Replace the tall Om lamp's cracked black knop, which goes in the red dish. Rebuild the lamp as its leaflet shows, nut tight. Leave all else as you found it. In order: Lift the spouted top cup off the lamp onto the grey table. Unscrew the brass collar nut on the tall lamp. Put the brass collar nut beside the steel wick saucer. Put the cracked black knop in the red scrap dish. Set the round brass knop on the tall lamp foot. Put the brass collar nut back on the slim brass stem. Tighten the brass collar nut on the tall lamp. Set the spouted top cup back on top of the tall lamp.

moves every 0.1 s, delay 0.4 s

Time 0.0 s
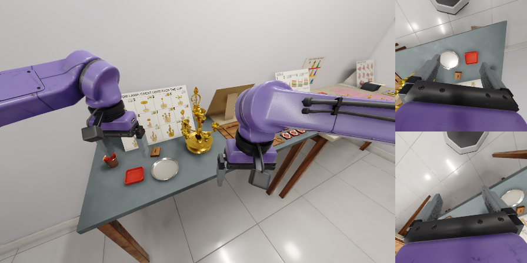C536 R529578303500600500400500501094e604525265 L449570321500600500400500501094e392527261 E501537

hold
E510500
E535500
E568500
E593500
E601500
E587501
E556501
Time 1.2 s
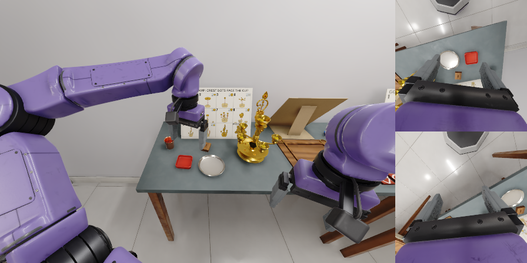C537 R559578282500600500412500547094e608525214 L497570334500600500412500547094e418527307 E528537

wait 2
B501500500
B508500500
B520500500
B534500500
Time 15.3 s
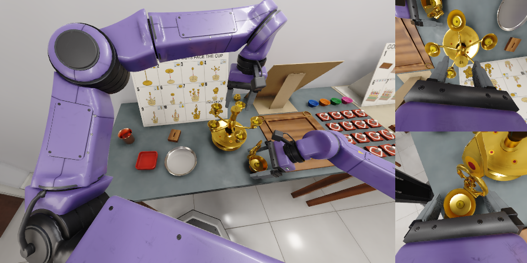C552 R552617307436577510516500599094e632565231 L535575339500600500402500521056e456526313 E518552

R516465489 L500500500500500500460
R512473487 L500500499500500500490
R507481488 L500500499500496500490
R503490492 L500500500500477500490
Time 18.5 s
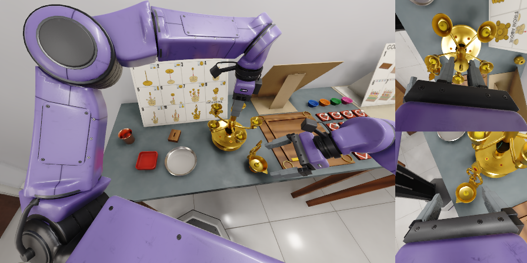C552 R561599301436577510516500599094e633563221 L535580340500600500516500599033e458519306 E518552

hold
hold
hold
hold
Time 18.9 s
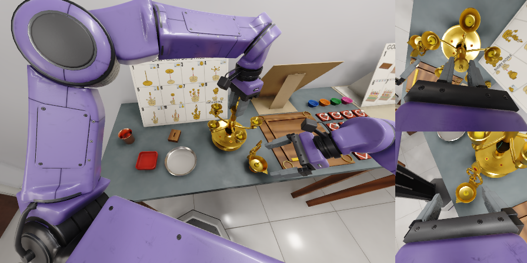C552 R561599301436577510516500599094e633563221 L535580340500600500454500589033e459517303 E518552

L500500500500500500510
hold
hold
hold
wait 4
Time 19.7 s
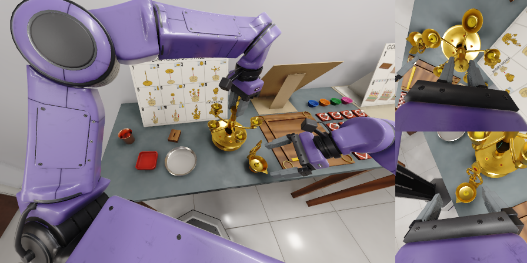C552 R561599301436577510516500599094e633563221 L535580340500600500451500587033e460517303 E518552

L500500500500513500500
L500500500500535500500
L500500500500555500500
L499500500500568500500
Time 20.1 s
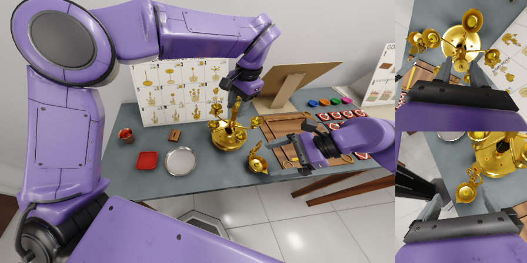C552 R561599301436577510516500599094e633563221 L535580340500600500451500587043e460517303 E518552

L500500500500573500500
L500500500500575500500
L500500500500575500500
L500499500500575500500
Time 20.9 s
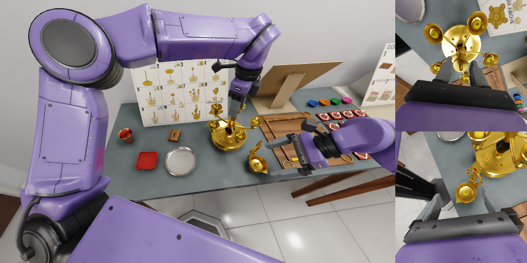C552 R561599301436577510516500599094e633563221 L535580340500600500564500576043e457521308 E518552

L500500500500575500500
L500500500500575500500
L500499500500575499500
L500500500500575499500
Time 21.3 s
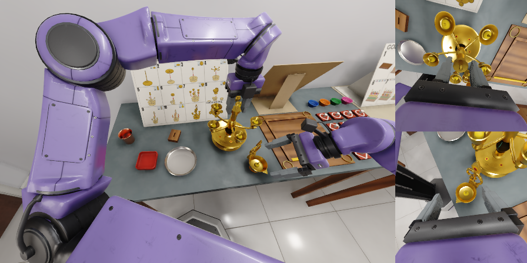C552 R561599301436577510516500599094e633563221 L535580340500600500600500504043e457522309 E518552

R500500500 L500500500500575500500
L500500500500576500500
L500500500500576500500
L500500500500575500500
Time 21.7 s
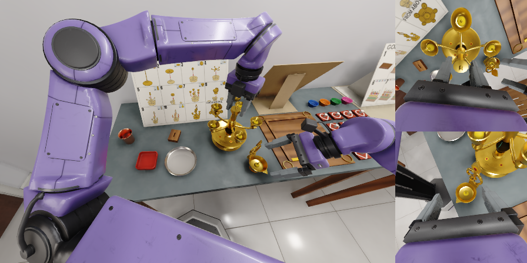C552 R561599301436577510516500599094e633563221 L535580340500600500570500428043e456524311 E518552

L499500500500575500500
L499500500500575500500e499501501
L500500500500575500500
L500499500500575500500
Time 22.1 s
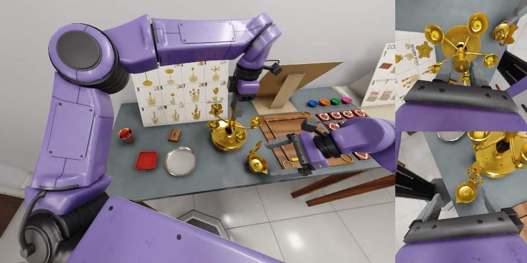C552 R561599301436577510516500599094e633563221 L535580340500600500493500400043e456526313 E518552

L500499500500575500500
L500500500500575500500
L500500500500563500500
L500500500500541500500
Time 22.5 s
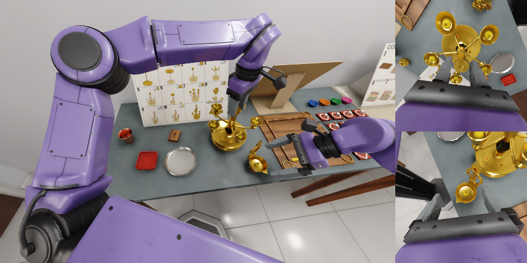C552 R561599301436577510516500599094e633563221 L535580340500600500421500438043e455526313 E518552

hold
hold
hold
hold
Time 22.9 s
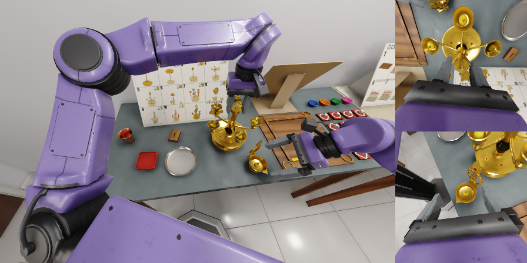C552 R561599301436577510516500599094e633563221 L535580340500600500401500510043e455527314 E518552

L500500500500500500460
L500500500500500500460
L500500500500500500462
hold
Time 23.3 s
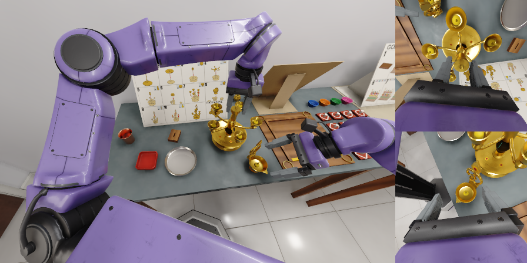C552 R561599301436577510516500599094e633563221 L535579340500600500402500521043e455528314 E518552

L500500499500496500500
L500500499500477500500
L500499499500454500500
L500499499500437500500
L501498499500429500500e502495496
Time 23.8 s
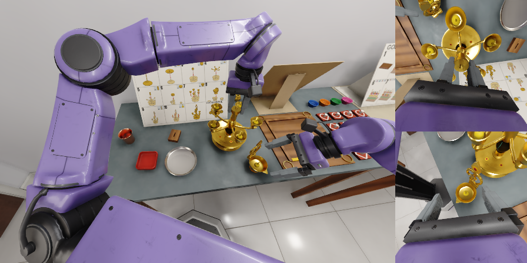C552 R561599301436577510516500599094e633563221 L535579340500600500402500521033e455528314 E518552

L501498499500426500500
L501498499500425500500
L501498500500425500500
L501498500500425500500
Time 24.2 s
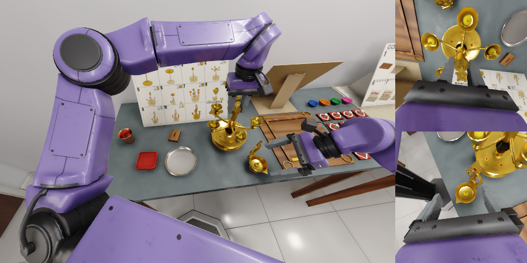C552 R561599301436577510516500599094e633563221 L535579340500600500402500483033e455527314 E518552

L502498500500425500500
L502498500500425500500e502495495
L502498500500425500500
L502498501500424499500
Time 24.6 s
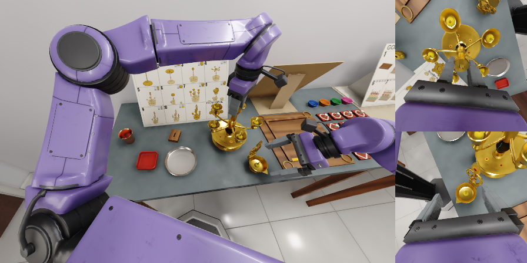C552 R561599301437577510516500599094e634563221 L535579340500600500455500411033e456526313 E518552

L502498501500424500500
L502498501500424500500
L501498501501425500500
L501498502501425500500e502493493
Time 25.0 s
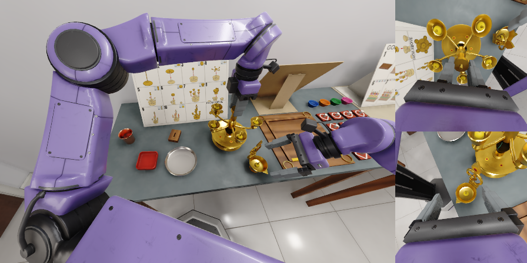C552 R561599301437577510516500599094e634563221 L535579339500600500526500403033e456525312 E518552

L501498502501425500500
L501498502501425500500
L501498502501425500500
L500498502501424501500
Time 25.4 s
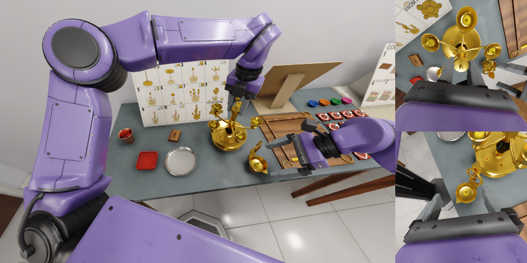C552 R561599301436577510516500599094e633563221 L535579339500600499589500455033e456524311 E518552

L500498502501424501500
L500498502500424501500e506492490
L500498501500425500500
L500498501500425500500
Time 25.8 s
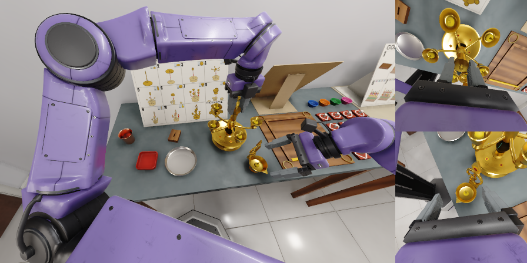C552 R561599301436577510516500599094e633563221 L535579339500600500593500536033e457522309 E518552

L500498501500425500500
L499498501500428501500
L499498500500448501500
L499498500500470500500
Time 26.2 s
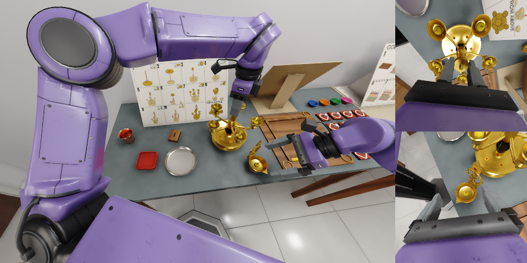C552 R561599301436577510516500599094e633563221 L535579340500600500526500597033e458519306 E518552

hold
hold
hold
hold
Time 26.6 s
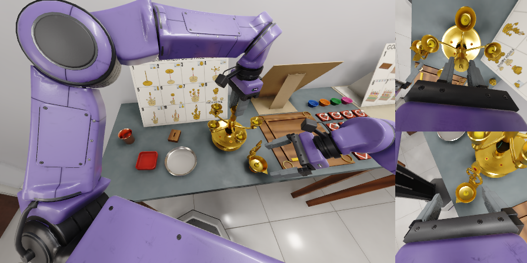C552 R561599301436577510516500599094e633563221 L535579340500600500461500592033e459518304 E518552

L500498500500500500500
hold
hold
hold
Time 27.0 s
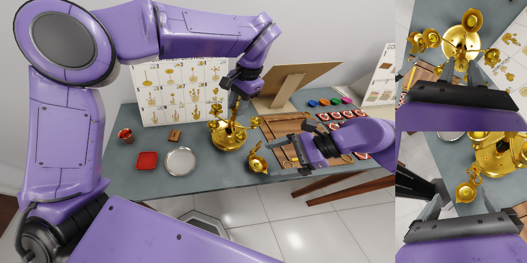C552 R561599301436577510516500599094e633563221 L535579340500600500451500587032e459518304 E518552

L499498500500500500510
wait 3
L500501500500512500500
L500501500500535500500
L500501500500556500500
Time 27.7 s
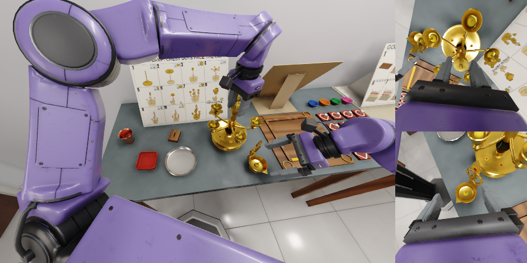C552 R561599301436577510516500599094e633563221 L535579340500600500451500587042e459517304 E518552

L500501500500568500500
L500501500500573500500
L500501499500574500500
L500501500500575500500e498505505
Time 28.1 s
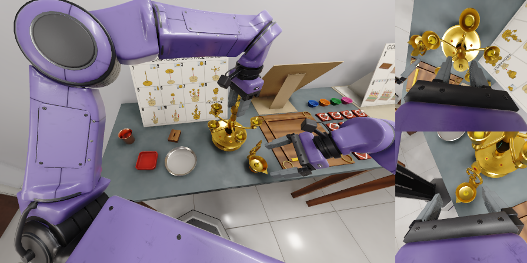C552 R561599301436577510516500599094e633563221 L535579340500600500462500593042e459518304 E518552

L500500500500575500500
L500500500500575500500
L500500500500575500500
L500500500500575500500
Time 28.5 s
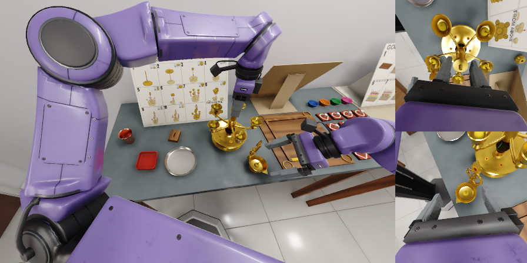C552 R561599301436577510516500599094e633563221 L535579340500600500538500593042e458520307 E518552

L500500500500575500500
L500500500500575500500
L500500500500575500500
L500500500500576499500
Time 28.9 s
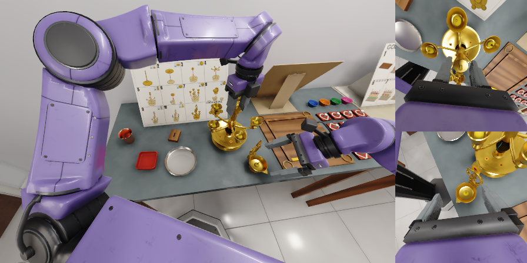C552 R561599301436577510516500599094e633563221 L535579340500600500594500534042e457522309 E518552

L499500500500575500500
L500500500500575500500
L500500500500575500500
L500500500500575500500e499502502
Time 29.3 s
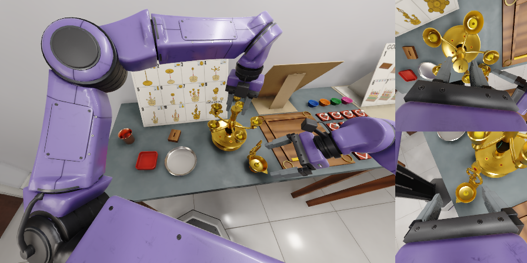C552 R561599301436577510516500599094e633563221 L535579340500600500588500453042e456524311 E518552

L500500500500575500500
L499500500500575500500
L499500500500576500500
L500500500500576500500
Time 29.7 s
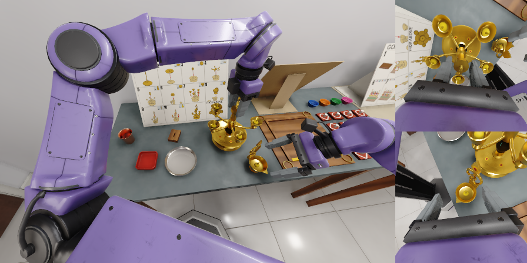C552 R561599301436577510516500599094e633563221 L535579340500600500525500403042e456525313 E518552

L500499500500575500500
L500499499499575500500
L500500500500575500500
L500500500500563500500
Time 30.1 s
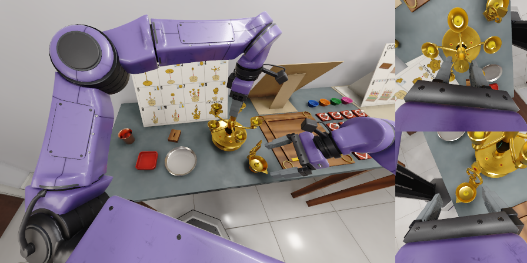C552 R561599301436577510516500599094e633563221 L535579340500600500444500417042e455526313 E518552

L500500500500541500500
hold
hold
hold
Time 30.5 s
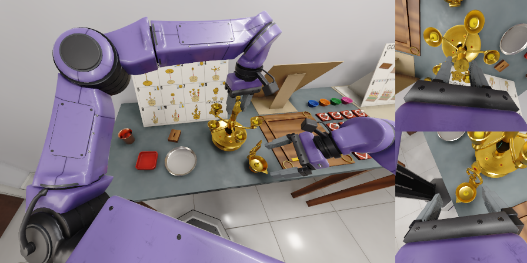C552 R561599301436577510516500599094e633563221 L535579340500600500401500486042e455527314 E518552

hold
L500500500500500500460
L500500500500500500460
L500500500500500500467
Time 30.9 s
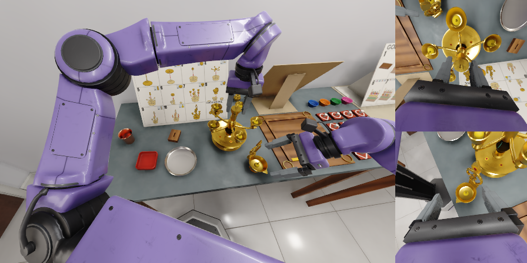C552 R561599301436577510516500599094e633563221 L535579340500600500402500521042e455528315 E518552

hold
L500500500500496500500
L500499500500477500500
L500499500500454500500e502496496
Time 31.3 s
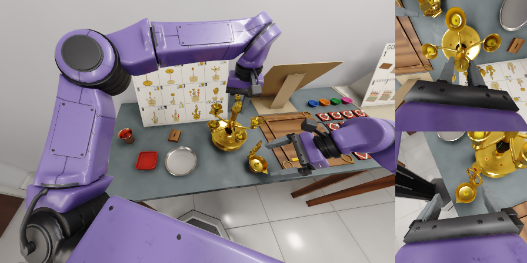C552 R561599301436577510516500599094e633563221 L535579340500600500402500521033e455528315 E518552

L500498500500437500500
L500498500500429500500
L501498500500426500500
L501498500500425500500
L501498500500425500500
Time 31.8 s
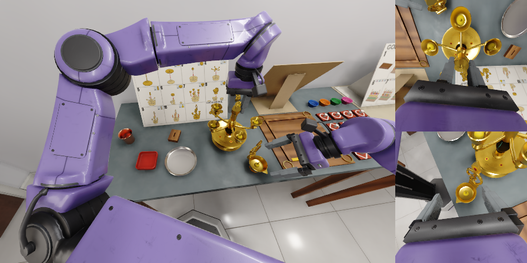C552 R561599301436577510516500599094e633563221 L535579340500600500400500501033e455528314 E518552

L501498500500425500500
L501498500500425500500
L501498500500424500500
L501498500500424500500e503494495
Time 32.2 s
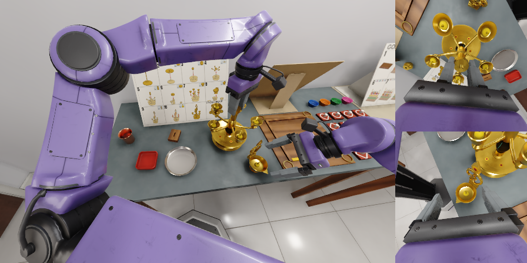C552 R561599301436577510516500599094e633563221 L535579340500600500430500429033e455526313 E518552

L501498501500424500500
L501498501500425500500
L501498501500425500500
L501498501500425500500
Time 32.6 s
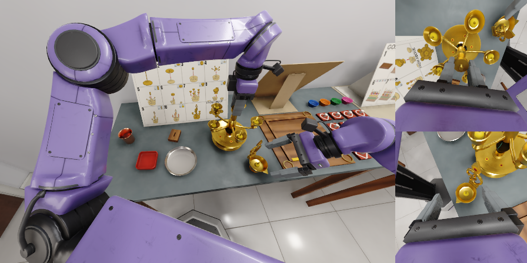C552 R561599301436577510516500599094e633563221 L535579340500600500505500400033e456525313 E518552

L501498501500425500500
L501498501500424500500e503493493
L501498501500424500500
L501498502500424500500
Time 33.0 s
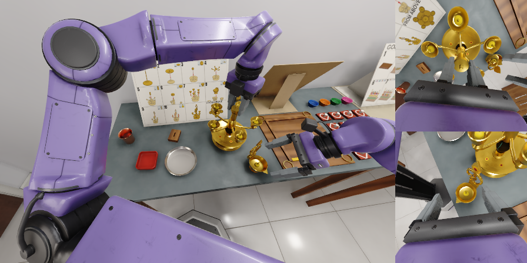C552 R561599301436577510516500599094e633563221 L535579340500600500578500437033e456524311 E518552

L500498502500425500500
L500498501500425500500
L500498501500425500500
L500498501500424500500
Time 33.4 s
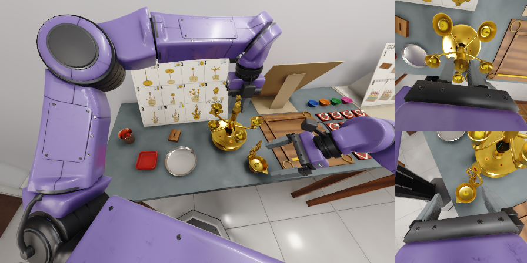C552 R561599301436577510516500599094e633563221 L535579339500600500599500516033e457522310 E518552

L500498501500424501500e506491489
L500498501500424501500
L500498501500429501500
L500498501500448500500
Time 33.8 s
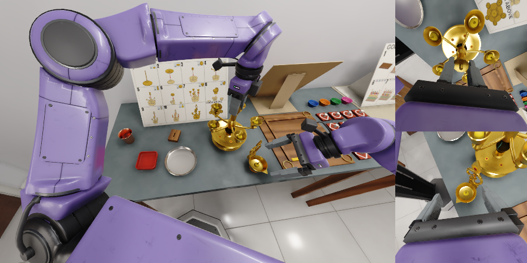C552 R561599301436577510516500599094e633563221 L535579339500600500555500584033e457521308 E518552

L500498500500470500500
hold
hold
hold
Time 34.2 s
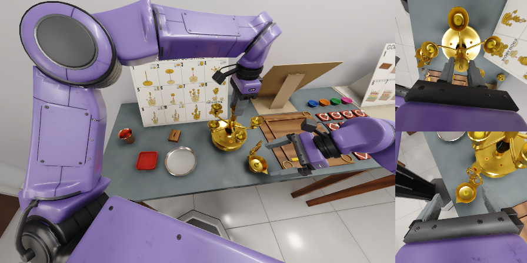C552 R561599301436577510516500599094e633563221 L535579340500600500475500597033e459518305 E518552

hold
hold
L500498500500500500510
hold
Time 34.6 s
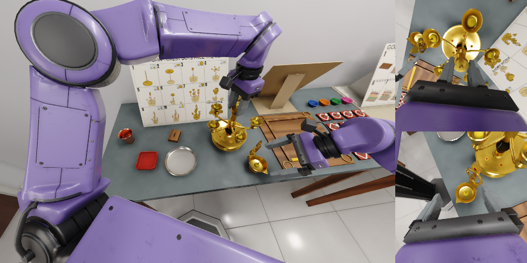C552 R561599301436577510516500599094e633563221 L535579340500600500451500587033e460518304 E518552

hold
hold
L499501500500513500500
L499501500500535500500
L499501500500556500500
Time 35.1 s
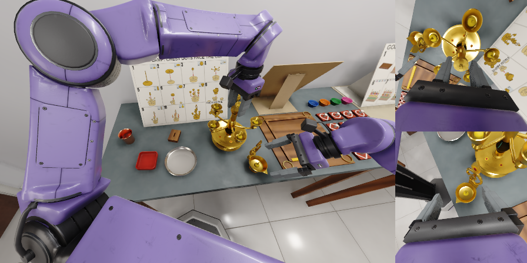C552 R561599301436577510516500599094e633563221 L535579340500600500450500587043e460518304 E518552

L500501500500568500500
L500501500500573500500
L500500500500574500500
L500500500500575500500
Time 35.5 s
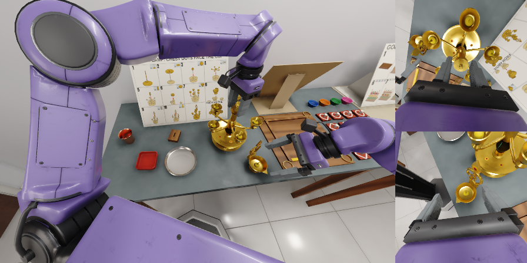C552 R561599301436577510516500599094e633563221 L535579340500600500462500593043e459518304 E518552

L500500500500575500500
L500501500500575500500e498505504
L500501500500575500500
L500500500500575500500
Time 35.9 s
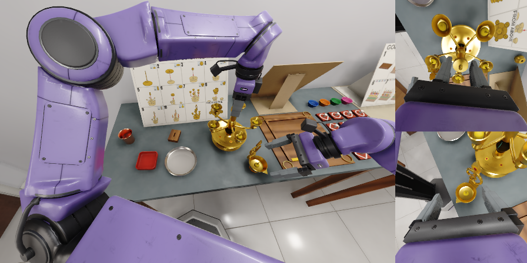C552 R561599301436577510516500599094e633563221 L535579340500600500538500593043e458520307 E518552

L500500500500575500500
L500500500500575500500
L500500500500576499500
L500499500500576499500
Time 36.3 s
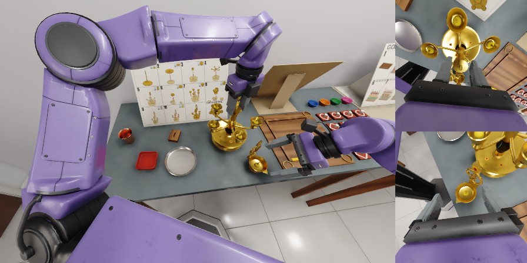C552 R561599301436577510516500599094e633563221 L535579340500600500594500534043e457522309 E518552

L499500500500575500500
L500500500500575500500
L500500500500575500500
L500500500500575500500
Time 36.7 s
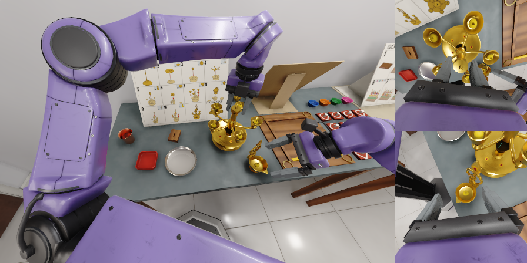C552 R561599301436577510516500599094e633563221 L535579340500600500588500453043e456524311 E518552

L500500500500575500500e499501501
L499500500500575500500
L500499500500575500500
L500499500500575500500
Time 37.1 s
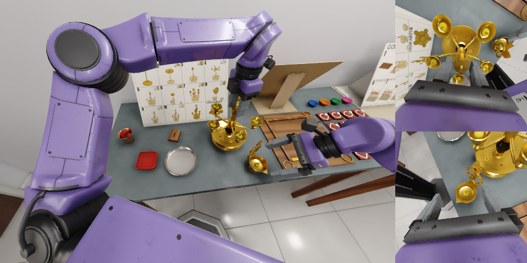C552 R561599301436577510516500599094e633563221 L535579340500600500524500403043e456525313 E518552

L500500500500575500500
L500500500500563500500
L500500499500541500500
hold
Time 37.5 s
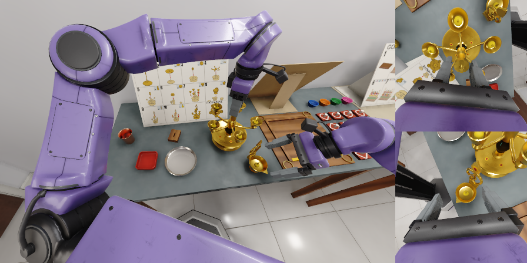C552 R561599301436577510516500599094e633563221 L535579340500600500444500417043e455526313 E518552

hold
hold
hold
L499500500500500500460
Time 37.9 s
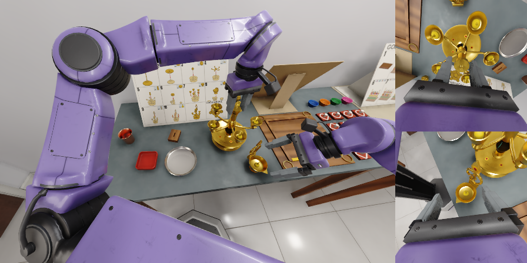C552 R561599301436577510516500599094e633563221 L535579340500600500404500474043e455527314 E518552

L499500500500500500460
L500500501500500500467
hold
L500500501500496500500
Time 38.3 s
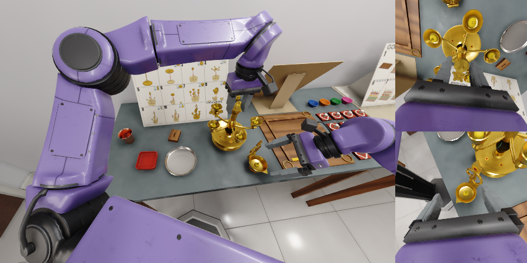C552 R561599301436577510516500599094e633563221 L535579340500600500402500480043e455527314 E518552

L500500501500477500500
L500499501500454500500
L500498500500437500500
L500498500500429500500e502495496
